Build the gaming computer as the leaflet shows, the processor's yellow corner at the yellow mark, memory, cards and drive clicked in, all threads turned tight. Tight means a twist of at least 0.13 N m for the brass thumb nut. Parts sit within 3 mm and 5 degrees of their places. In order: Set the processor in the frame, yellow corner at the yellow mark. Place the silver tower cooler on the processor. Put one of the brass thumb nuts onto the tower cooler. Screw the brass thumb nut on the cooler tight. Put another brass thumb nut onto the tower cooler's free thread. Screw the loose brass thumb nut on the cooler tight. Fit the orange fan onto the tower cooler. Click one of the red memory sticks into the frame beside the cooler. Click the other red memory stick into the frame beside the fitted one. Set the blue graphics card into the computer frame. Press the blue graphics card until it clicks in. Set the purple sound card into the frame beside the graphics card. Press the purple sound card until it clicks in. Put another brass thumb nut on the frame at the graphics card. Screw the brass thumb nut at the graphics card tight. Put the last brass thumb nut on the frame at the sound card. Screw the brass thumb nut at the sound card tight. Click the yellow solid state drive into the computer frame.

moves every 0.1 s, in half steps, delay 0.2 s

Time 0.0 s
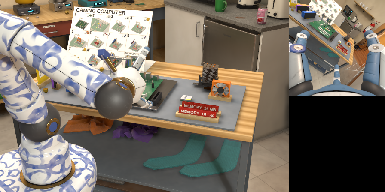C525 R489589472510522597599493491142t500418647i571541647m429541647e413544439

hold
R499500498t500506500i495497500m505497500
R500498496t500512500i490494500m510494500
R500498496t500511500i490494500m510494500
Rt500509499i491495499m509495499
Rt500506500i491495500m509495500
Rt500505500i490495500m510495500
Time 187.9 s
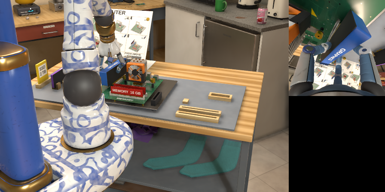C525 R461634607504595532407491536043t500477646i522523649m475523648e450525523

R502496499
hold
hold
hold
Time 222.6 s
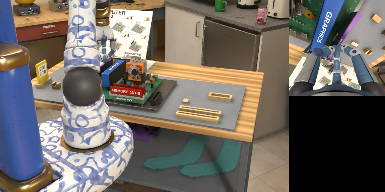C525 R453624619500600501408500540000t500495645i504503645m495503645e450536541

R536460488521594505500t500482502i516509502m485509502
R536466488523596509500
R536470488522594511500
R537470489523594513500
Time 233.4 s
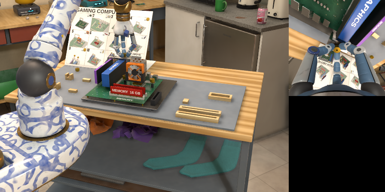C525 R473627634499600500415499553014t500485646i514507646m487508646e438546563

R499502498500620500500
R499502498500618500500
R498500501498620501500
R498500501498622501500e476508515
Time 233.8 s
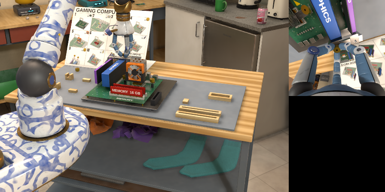C525 R473627634499600501487499599014t500485646i513507646m487508646e434547564

R498500501500622500500
R497500499499620498500
R498500501500620500500
R498500501500618500500
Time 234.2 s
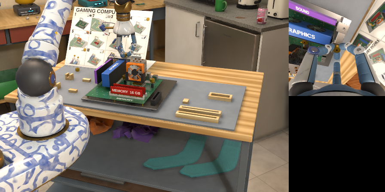C525 R473627634499600501560500580014t500485646i513507646m487508646e431548567

R500500500500618500500
R498500501499622498500e478514514
R498500501499622498500
R498500501500620500500
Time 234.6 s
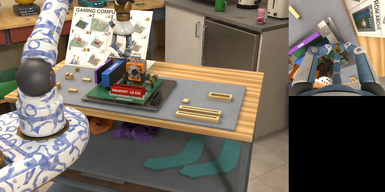C525 R473627634499600500600501494014t500486646i513507646m487508646e426550569

R500500500500618500500
R500500500500618500500e480518515
R500500500500620500500
R500500500500620500500
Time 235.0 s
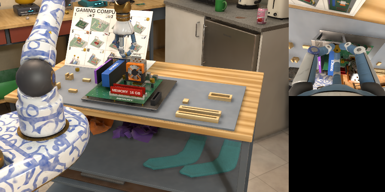C525 R473627634499600501560501420014t500486646i514507646m487508646e422553572

R500500500498610501500
R500498500498572501500
R498498501500528500500i486493493m510491494
hold
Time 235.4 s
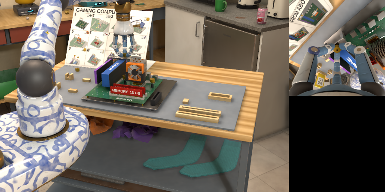C525 R473627634498600500491500400014t500486646i514507646m487508646e420556574

hold
R499500498t500508496i489494495m507493496
Rt500503499i496498499m503498499
Rt500499500i501500500m500501500
Rt500499500i501501500m499501500
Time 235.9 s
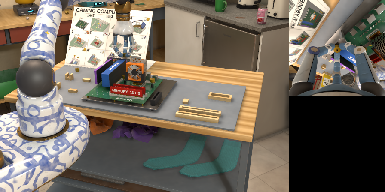C525 R473627634498600501489501401015t500485647i514507647m487508646e419556574

Rt500499500i501501500m498501500
R500500500t500498500i502501500m498501500
Rt500495500i504503500m496502500
hold
Ri502502500m497501500
hold
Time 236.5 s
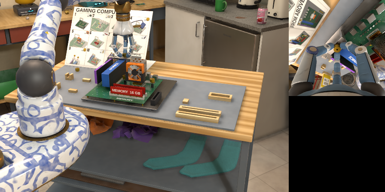C525 R473627634498600501489501401024t500480647i518510647m484510646e419556574

R500500500500492500500
R500498500500456500500
R500498500500414500500
R502496499502392499500e507486492
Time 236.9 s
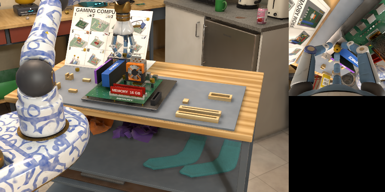C525 R473627634498600501494500400028t500479647i519511647m482511646e420555573

R502496499502390499500
R499498498502390499500
R500498500502390499500
R502498499500388500500
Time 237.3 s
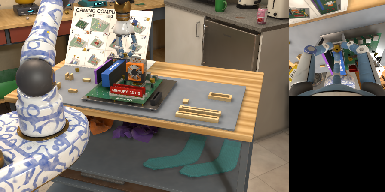C525 R473626634499600501565501424028t500479647i519511647m481511646e422552571

R500498500500388500500
R500500500500388500500
R500500500500388500500e513494491
R500500500500388500500
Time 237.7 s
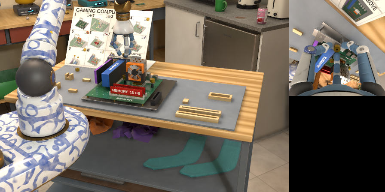C525 R473626634499600501599501485028t500479647i519511647m481511646e425550569

R500500500500390500500
R502498499500390500500
R502498499500388500500
R500500500500388500500
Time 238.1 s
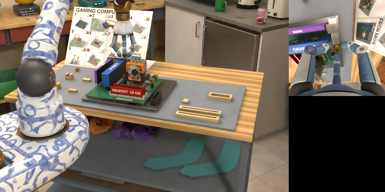C525 R473626634499600501572500569028t500479647i519511647m481511646e430548567

R500500500500390500500
R500500500500390500500e512494492
R500500500500390500500
R499500498500388500500
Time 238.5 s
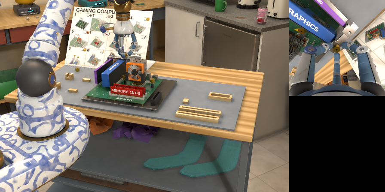C525 R473626634499600501509499600028t500479647i519511647m481511646e433546565

R499500498500388500500
R500500500500390500500
R500500500500390500500
R500500500500388500500
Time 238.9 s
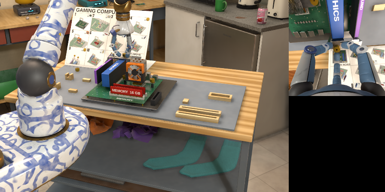C525 R473626634499600501427499568028t500479647i519511647m481511646e438545562

R500498500500388500500
R500498500500390500500e512500494
R500500500500396500500
R500500500502434499500
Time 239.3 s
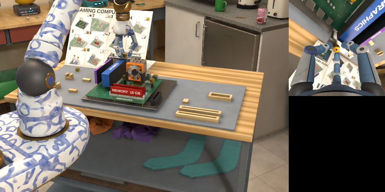C525 R473626634499600501400499494028t500479647i519511647m481511646e442545561

R502500499502476499500
R502500499500496500500
R500500500
hold
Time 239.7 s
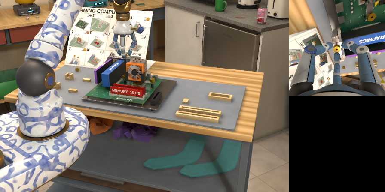C525 R473626634499600501411500455028t500479647i519511647m481511646e443545560

Rt500503500i497498500m502499501
Rt500506500i495497500m504498501
R500502500i495497500m504497500
Rt500506500i495497500m506497500
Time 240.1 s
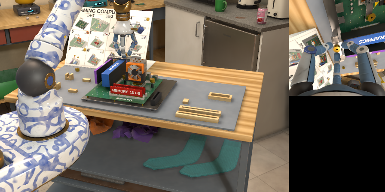C525 R473626634499600501410500455025t500480647i518510647m482511647e443545560

R500502500500508500500t500501499i495497499m505497499
R499500498500546500500t500500499i499500499m505497499
R499500498500586500500t500505498i495497497m504497497
R500500500500608500500t500510496i490495495m509494495
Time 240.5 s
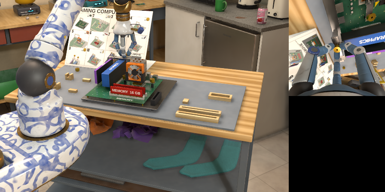C525 R473626634499600501408500461016t500484647i514508648m487508647e442545560

R500500500500612500500t500514494i485493492m513491492
R500498500500610500500i484493492m513490492
R500498500500612500500
R498498501500612500500m513489492e477504512
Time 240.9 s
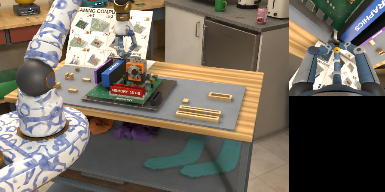C525 R473627634499600501407499536014t500485647i514507646m488509647e439545562

R498498501500610500500
R500498500500612500500
R500498500501610502500
R500498500500612500500
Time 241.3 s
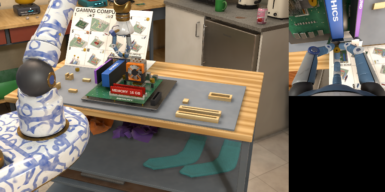C525 R473627634499600500462499592014t500485647i513506646m488508647e434546564

R500498500500610500500e477508512
R500498500500612500500
R500498500500612500500
R500498500500610500500i486494493m513488491
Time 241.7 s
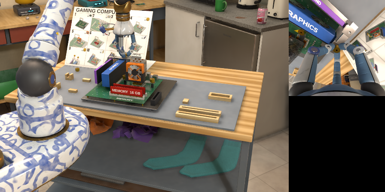C525 R473627634499600501532500595014t500485647i513507646m487508647e431547566

R499498498500612500500
R499498498500610500500
R499498498500612500500
R499498498500612500500e477512512
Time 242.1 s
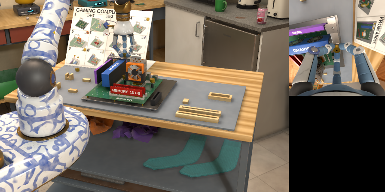C525 R473627634499600501595501533014t500486647i513507647m487508647e427549568

R499498498500612500500
R499496498500610500500
R499496498500612500500
R497498499500610500500
